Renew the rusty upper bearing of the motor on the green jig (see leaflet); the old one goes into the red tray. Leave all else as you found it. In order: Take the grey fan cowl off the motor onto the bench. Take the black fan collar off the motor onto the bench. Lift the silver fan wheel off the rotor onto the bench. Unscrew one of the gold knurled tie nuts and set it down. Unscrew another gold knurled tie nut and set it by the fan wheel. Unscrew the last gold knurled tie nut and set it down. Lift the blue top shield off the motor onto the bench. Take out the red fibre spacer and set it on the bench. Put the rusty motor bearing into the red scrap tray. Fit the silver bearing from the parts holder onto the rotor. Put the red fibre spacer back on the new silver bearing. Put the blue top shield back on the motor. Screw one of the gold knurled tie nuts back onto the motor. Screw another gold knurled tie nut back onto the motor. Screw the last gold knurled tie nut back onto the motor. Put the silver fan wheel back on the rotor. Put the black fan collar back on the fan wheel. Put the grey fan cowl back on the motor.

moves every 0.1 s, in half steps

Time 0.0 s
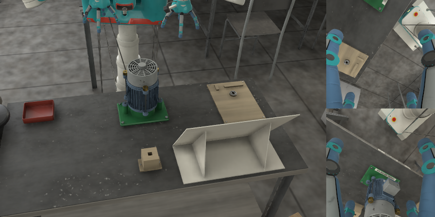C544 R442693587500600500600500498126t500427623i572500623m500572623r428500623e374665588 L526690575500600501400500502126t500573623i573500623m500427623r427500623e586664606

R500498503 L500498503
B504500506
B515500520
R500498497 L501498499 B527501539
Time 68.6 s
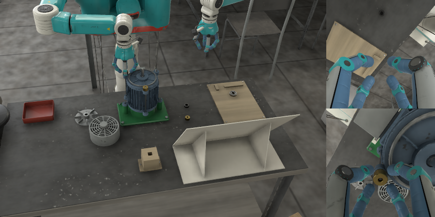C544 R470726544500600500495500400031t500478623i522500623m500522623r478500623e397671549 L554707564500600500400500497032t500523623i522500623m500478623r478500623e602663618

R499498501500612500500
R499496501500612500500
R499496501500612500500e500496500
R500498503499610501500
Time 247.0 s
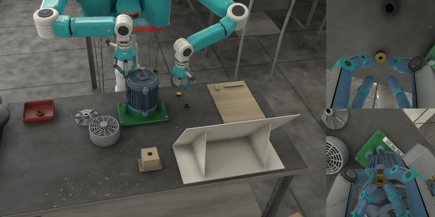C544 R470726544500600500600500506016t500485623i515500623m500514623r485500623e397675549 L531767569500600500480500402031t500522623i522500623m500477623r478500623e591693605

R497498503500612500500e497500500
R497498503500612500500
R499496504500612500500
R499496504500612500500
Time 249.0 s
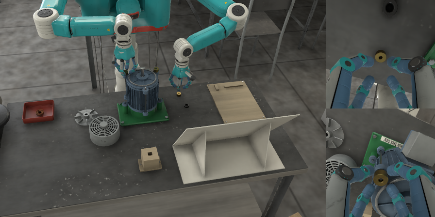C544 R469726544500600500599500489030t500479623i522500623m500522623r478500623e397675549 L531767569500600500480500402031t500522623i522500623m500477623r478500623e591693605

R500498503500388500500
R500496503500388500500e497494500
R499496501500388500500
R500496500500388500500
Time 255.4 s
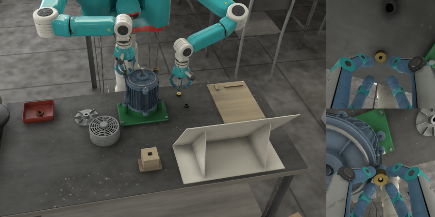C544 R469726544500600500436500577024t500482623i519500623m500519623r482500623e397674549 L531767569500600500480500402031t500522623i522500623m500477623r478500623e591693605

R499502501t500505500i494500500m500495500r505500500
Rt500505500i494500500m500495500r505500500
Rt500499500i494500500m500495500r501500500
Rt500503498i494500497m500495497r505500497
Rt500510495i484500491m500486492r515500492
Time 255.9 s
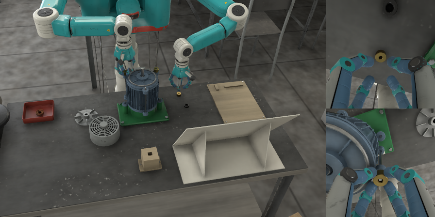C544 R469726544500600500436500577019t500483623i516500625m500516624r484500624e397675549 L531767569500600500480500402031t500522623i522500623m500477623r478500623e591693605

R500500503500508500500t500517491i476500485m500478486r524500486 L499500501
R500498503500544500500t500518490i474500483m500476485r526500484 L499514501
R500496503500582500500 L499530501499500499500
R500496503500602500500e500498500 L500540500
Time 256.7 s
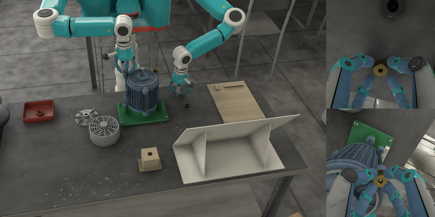C544 R470727544500600500520500598016t500485623i515500623m500514622r485500623e397675549 L531777569500600500480500402031t500522623i522500623m500477623r478500623e589698605

R500496503500536500500 L499504501
R500496503500536500500 L499504501
R500496503500534500500 L500502503
R500496503500534500500 L500500503
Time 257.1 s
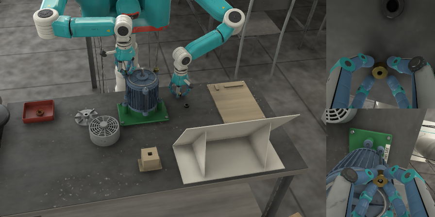C544 R470727544500600500545500589016t500485623i514500623m500514622r485500623e397676549 L531779569500600500480500402031t500522623i522500623m500477623r478500623e588699605

R500496503500536500500
R500496503500536500500
R500496503500536500500e501492499
R500496503500536500500
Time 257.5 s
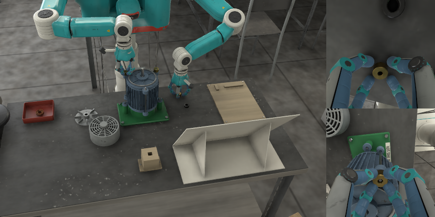C544 R470727544500600500567500575016t500485623i514500623m500514622r485500623e397675549 L531779569500600500480500402031t500522623i522500623m500477623r478500623e589700605

R500496503500536500500
R499496501500534500500i475499484m500477486r524499485 L500496500
R499496501500534500500
R500496503500536500500i475499484r524499485
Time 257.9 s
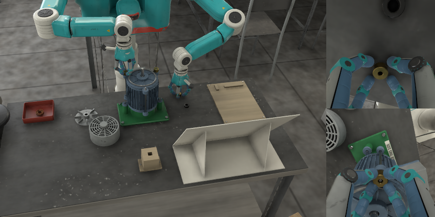C544 R470727544500600500583500555016t500485623i514500623m500514622r485500623e397675549 L531779569500600500480500402031t500522623i522500623m500477623r478500623e589700605

R500496503500536500500i475499483r524499485
R500496503500536500500i475499483r524499485
R500496503500536500500i475499484r524499485
R499496501500536500500i475499484r524499485
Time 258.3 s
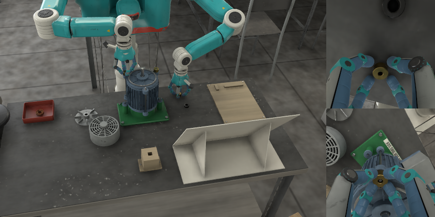C544 R470727544500600500595500531016t500485623i514500623m500514622r485500623e397676549 L531779569500600500480500402031t500522623i522500623m500477623r478500623e589700605

R499496501500536500500i475499484r525499485
R500496503500536500500i475498484r524498485
R500496503500536500500i475498484r524498485
R500496503500536500500i475498484r525498485
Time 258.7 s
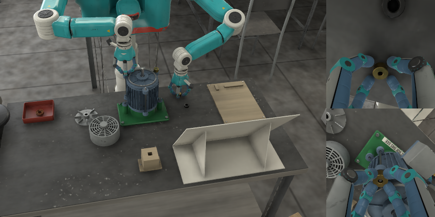C544 R470727544500600500600500505016t500485623i514500623m500514622r485500623e397676549 L531779569500600500480500402031t500522623i522500623m500477623r478500623e589700605

R500496503499536501500i475498484m499477486r525498485
R500496503500534500500i475498484m499477486r525498485
R499496501500534500500i475498484m499477486r525498485
R500496503500490500500i475498484m499477486r525498485
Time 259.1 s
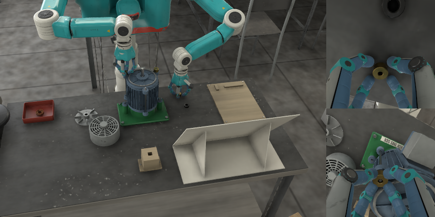C544 R470727544500600500598500480016t500485623i514500623m500514622r485500623e397676549 L531779569500600500480500402031t500522623i522500623m500477623r478500623e589700605

Ri475498484m499477486r525498485
Ri475498484m499477486r525498485
Ri475498484m499477486r525498485
Ri475498484m499477486r525498485
Rt500510495i485499492m500487493r515499493 Lt500496500i494500500m500506500r505500500
Rt500501500i498500500m500499500r502500500
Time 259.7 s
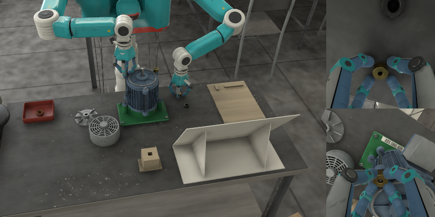C544 R470727544500600500599500490016t500485623i514500623m500515622r485500623e398676549 L531779569500600500480500402030t500521623i521500624m500478623r478500623e589700605

R500498503499498499500t500499500i501500500m500501500r499500500 Lt500496500i494500500r505500500
Rt500497500i502500500m500502500r498500500 Lt500496501i494500500m500506500r505500500
Rt500497499i503500499m500503499r497500499 Lt500496501i494500500m500506500r505500500
Rt500495499i506500499m500506500r495500499 Lt500495500i498500499m500504500r506500500
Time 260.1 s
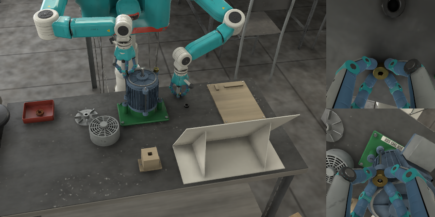C544 R470727544500600500600500491021t500482623i517500623m500516622r482500623e397676549 L531779569500600500480500402020t500517624i516500624m500484624r483500624e589700605

Rt500496500m500507501 Lt500497498i494500497m500505497r505500498
Rm500507501 Lt500494496i489500494m500510494r510500495
R499484501t500496500i506500500m500511501r495500500 L500490503
R500458500m500512502 L500470503500498500500i490500496m500509496r508500496
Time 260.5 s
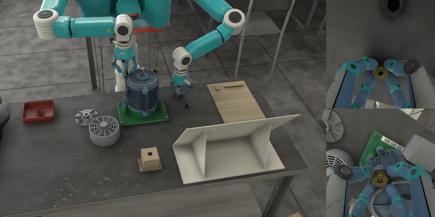C544 R470726544500600500600500491031t500478623i522500623m500522622r478500623e397676549 L531778569500600500480500402018t500516623i515500624m500485623r484500624e589700605

R493430499499502501500t500497500m500507501 L500444500500490500500t500495498i491500496m500508497
R477412494m500501500 L500422500500476500500t500496498i492500496m500507497r507500496
R453422485500504500500m500498500 L501406501500464500500
R422456473 L500394503500458500500i492500497
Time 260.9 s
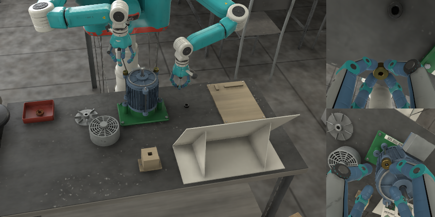C544 R465710542500600499599500489040t500475623i526500623m500528623r475500623e393668549 L531763569500600500496500400018t500516623i515500623m500484623r484500623e592692605

R399486465500502500500m500498500 L500390503500456500500
R394498462500502500500 L499390501500454500500
R395504464500502500500e410500523 L500390500501454499500t500495498i491500496m500509496r508500497e506440494
R399518465501504501500e414506524 L500390500501454499500m500508497r507500497
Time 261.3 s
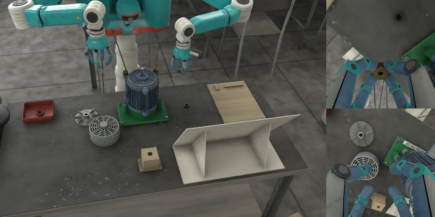C544 R443709534500600499599499487038t500475623i526500623m500526623r475500623e373668552 L531740569500600500530500404018t500516623i515500624m500484623r484500623e594681605

R408542468e425516527 L493392493500452500500m500508496r508500497
R425568473500504500500e444532523 L482396479500446500500m500509496r509500496
R449588483e459542519 L469410461500442500500i490500495
R472602492500502500500 L453430442501442501500
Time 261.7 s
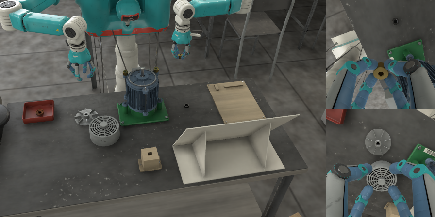C544 R427723528500600500599500485038t500475623i526500623m500526623r475500623e360674557 L527718564500600499564499423018t500516623i515500624m500485623r484500623e590670600

R489606497499502501500 L442450428501444501500t500494497
R497610500499504501500 L436476422500448500500
R500608500 L433490417499452499500
R499608501 L432496415500454500500
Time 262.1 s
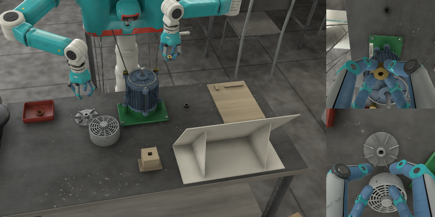C544 R425747527500600500598500483038t500475623i526500623m500526623r475500623e360686558 L514712547500600500589500454018t500516623i515500623m500485623r484500623e574667587

R500598503499502499500 L432498415500454500500
R500576503 L433498417497456500500
R500546503500502500500 L433500417497456500500
R500518503 L433504417499454501500
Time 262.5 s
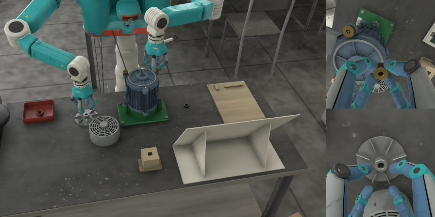C544 R425765527500600500598500481038t500475623i526500623m500526623r475500623e362695559 L500712529500600501599500486018t500516623i515500623m500485623r484500623e553666577

L445514431499458501500
L466530461497466500500
L487532484499476499500
L499516496
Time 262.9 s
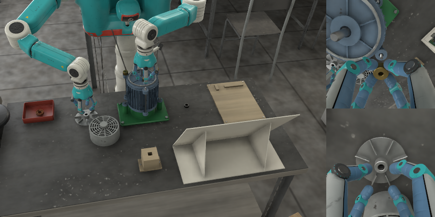C544 R425765527500600500598500481038t500475623i526500623m500526623r475500623e362696559 L492717519500600501599500513018t500516623i515500623m500485623r484500623e537668574

L500502500
L500498503499500501500
hold
hold
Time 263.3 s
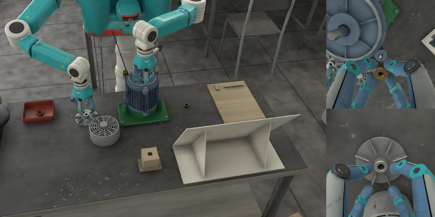C544 R425765527500600500598500481038t500475623i526500623m500526623r475500623e362696559 L492718518500600500599500514018t500516623i515500623m500485623r484500623e538669574

L500514503500484500500
L501530504500470500500
L501532504500474500500
L500524503500486500500
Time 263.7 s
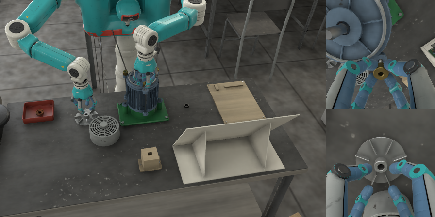C544 R425765527500600500598500481038t500475623i526500623m500526623r475500623e362696559 L492723519500600500596500529018t500516623i515500623m500485623r484500623e538672574

L499518501
L499516501
hold
hold
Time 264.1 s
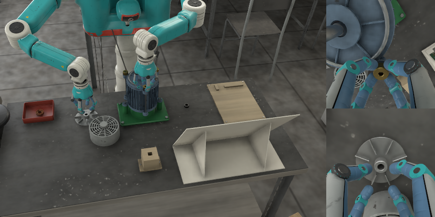C544 R425765527500600500598500481038t500475623i526500623m500526623r475500623e362696559 L492727519500600500595500531018t500516623i515500623m500485623r484500623e538674574

L499500501
hold
L500500503500508500500t500493497i489500495m500511495r511500495
L499500501500544500500t500492496i486500493m500513493r513500493
L499500501500584500500t500491496m500514493r514500493
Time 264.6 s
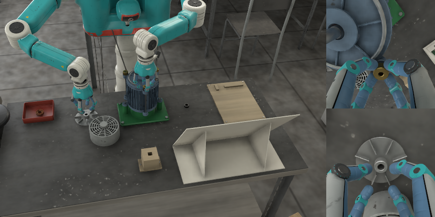C544 R425765527500600500598500481038t500475623i526500623m500526623r475500623e362696559 L492727519500600500598500518017t500516623i515500623m500485623r484500623e538674574

L499500501500604500500
L499500501499608501500
L499500501499610501500
L499500501500610500500
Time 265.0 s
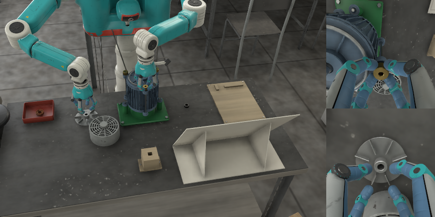C544 R425765527500600500598500481038t500475623i526500623m500526623r475500623e362696559 L492727519500600500582500443017t500516623i515500623m500485623r484500623e539673574

L499500501499608499500
L499500501500608500500
L499500501500610500500
L499500501500610500500
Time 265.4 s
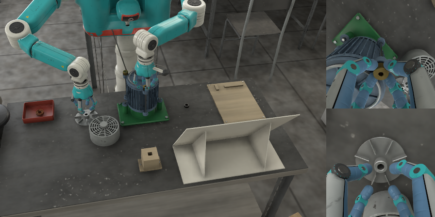C544 R425765527500600500598500481038t500475623i526500623m500526623r475500623e362696559 L492727519500600500517500402017t500515623i515500623m500485623r484500623e538673574

L499498501499608501500
L497500503499608501500
L497500503500610500500
L497500503500608500500
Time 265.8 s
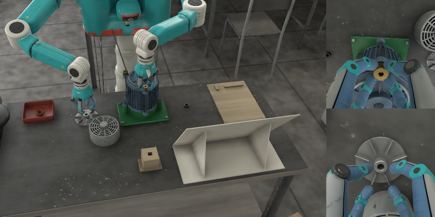C544 R425765527500600500598500481038t500475623i526500623m500526623r475500623e362696559 L492727518500600499441500419017t500515623i515500623m500485623r484500623e539673574

L497500503500608500500
L497500503500608500500
L497500503500608500500
L499500504501608501500
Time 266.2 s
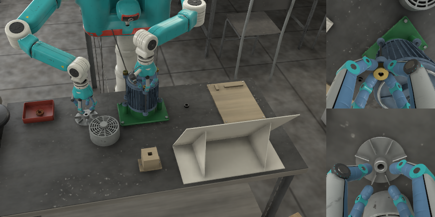C544 R425765527500600500598500481038t500475623i526500623m500526623r475500623e362696559 L492727518500600499401500485017t500515623i515500623m500485623r484500623e539673574

L499500504501608501500
L499500504500608500500
L499500504500608500500
L500500503500608500500
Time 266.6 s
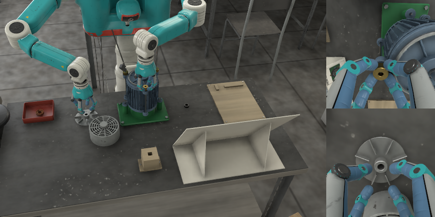C544 R425765527500600500598500481038t500475623i526500623m500526623r475500623e362696559 L492727518500600499421500561017t500515623i515500623m500485623r484500623e539673574

L500500503500608500500
L500500503500608500500
L500500503500608500500
L500500503500608500500
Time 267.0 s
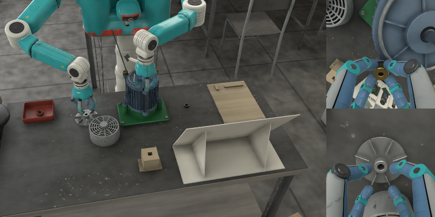C544 R425765527500600500598500481038t500475623i526500623m500526623r475500623e362696559 L492727518500600500488500599017t500515623i515500623m500485623r484500623e539673574

L500500503500608500500
L500500503499600499500t500493497i489500495m500510495r510500496
L500498503499562499500t500498499i496500499m500504499r504500499
L500496503501514499500t500501500i501500500m500499500r499500500
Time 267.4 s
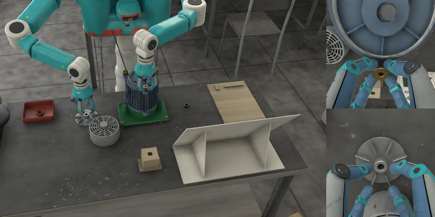C544 R425765527500600500598500481038t500475623i526500623m500526623r475500623e362696559 L492727519500600499549501587017t500515623i515500623m500485623r484500623e539672574

L500496503501458499500t500502500i502500500m500498500r498500500
L499496501500414500500t500503500i503500500m500497500r497500500
L501494501500394500500t500504500i504500500m500496500r496500500
L501494501500390500500t500506501i506500500m500496500r496500500
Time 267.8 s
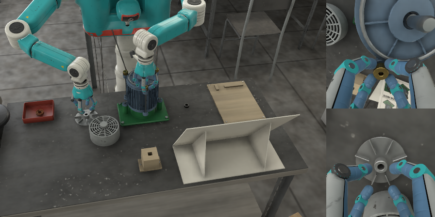C544 R425765527500600500598500481038t500475623i526500623m500526623r475500623e362696559 L492727519500600500503500600023t500518623i518500624m500481623r481500623e538672574

L500496503500390500500t500506501r498500500
L499496501500390500500t500505501i503500500r499500500
L499496501500390500500t500501500
L499496501499390499500e501508501
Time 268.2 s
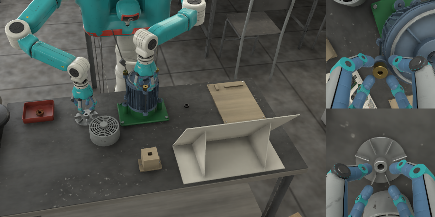C544 R425765527500600500598500481038t500475623i526500623m500526623r475500623e362696559 L492726519500600500429500570032t500524624i522500624m500479623r479500623e538672574

L500498503500390500500
L501498501500392500500t500499500
L500496503500392500500t500499500r499500500
L499496501500390500500
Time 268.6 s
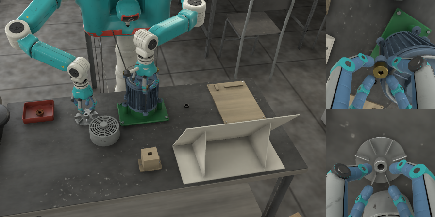C544 R425765527500600500598500481038t500475623i526500623m500526623r475500623e362696559 L492727519500600500400500497031t500523623i522500624m500478623r479500623e539673574

L499496501500390500500
L500496503500390500500
L500498503500390500500
L501496501500390500500
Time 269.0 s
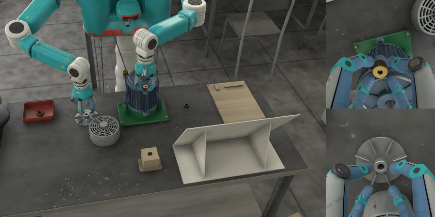C544 R425765527500600500598500481038t500475623i526500623m500526623r475500623e362696559 L492726519500600500434500425030t500522623i522500624m500478623r478500623e539672574

L500496500500390500500
L499496501501390499500
L500498503501390499500
L500498503500392500500
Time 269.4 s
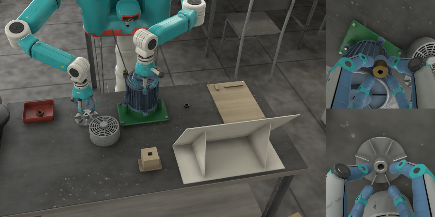C544 R425765527500600500598500481038t500475623i526500623m500526623r475500623e362696559 L492726519500600500510500400030t500522623i522500624m500478623r478500623e538672574

L500496503499392499500
L500496503500390500500
L499498501500390500500
L500500500500398500500t500495500i495500500m500505500r504500500e497510500
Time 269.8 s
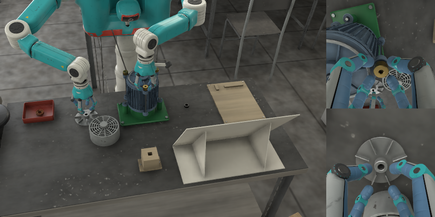C544 R425765527500600500598500481038t500475623i526500623m500526623r475500623e362696559 L492726519500600500579500438030t500522623i522500624m500478623r478500623e539672574

L499502501500434500500t500494500i494500500m500506500r505500500
L500502503500474500500t500494500i494500500r505500500
Lt500494500i494500500m500506500r506500500
Lt500499500i494500500m500506500r505500500
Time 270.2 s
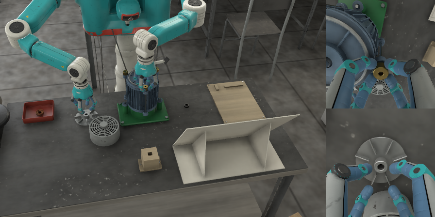C544 R425765527500600500598500481038t500475623i526500623m500526623r475500623e362695560 L492727519500600500593500464020t500516624i517500624m500483624r483500623e539673574

Li498500499m500501499r506500499
Lt500495497i493500496m500506496r505500497
L499498501500508500500t500490495i488500493m500512493r511500494
L500498503500546500500t500485492i480500489m500520489r518500489
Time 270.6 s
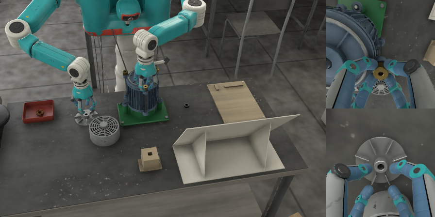C544 R425765527500600500598500481038t500475623i526500623m500526623r475500623e362695560 L492727519500600500593500462018t500516623i516500624m500485623r484500623e538673574

L500496503500588500500t500483491i477500486m500523487r522500487
L499496501500608500500i477500486
L499496501500612500500
L499496501500612500500m500523486
